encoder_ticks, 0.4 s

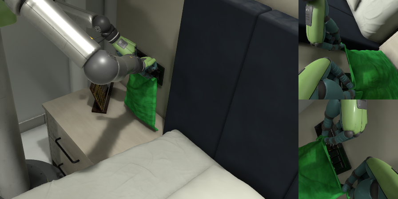R joints 32 56 -69 92 -12 -19 54, 564 -286 761, 45 -12 -89, 75 59 30, 0, tips 5 49 120, 18 45 122, 7 45 63, -10 43 56, -22 42 51. L joints 44 1 -72 66 26 -41 -18, 563 -155 759, 44 10 -89, -22 98 0, 0, tips 14 -38 124, 17 -53 124, 7 -45 63, -10 -43 56, -22 -42 51. Camera -282 -1161 1577, 56 56 -61, 76 -65 9
2411,2685,1264,3099,1910,1836,2668,0,5,49,120,18,45,122,7,45,63,-10,43,56,-22,42,51,2544,2054,1223,2799,2341,1583,1847,0,14,-38,124,17,-53,124,7,-45,63,-10,-43,56,-22,-42,51

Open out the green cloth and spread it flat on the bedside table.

2311,2662,1336,3093,1816,1842,2700,0,17,60,115,20,35,116,7,45,63,-10,43,56,-21,42,51,2494,2067,1217,2817,2283,1600,1875,0,18,-59,115,20,-35,116,7,-45,63,-10,-44,56,-22,-42,50
